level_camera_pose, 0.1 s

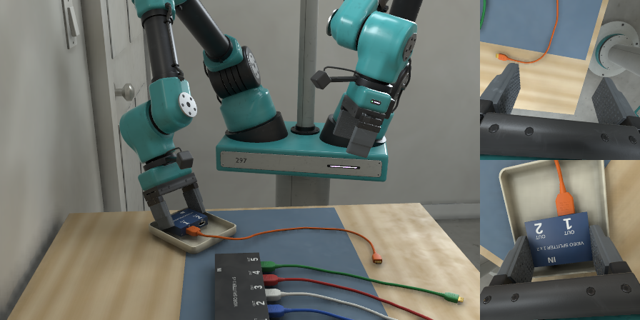R -119 455 918, 36 87 -34, -68 -1 -73, 70. L 203 305 924, -29 96 -1, -6 -1 100, 94. Camera 483, 0 35 94, 100 1 0
R470614479536587466432499427070 L551576481471596499494499600094

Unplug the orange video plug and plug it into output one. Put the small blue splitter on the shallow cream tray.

R470614479536587466432499427060 L551576481471596499495499600094
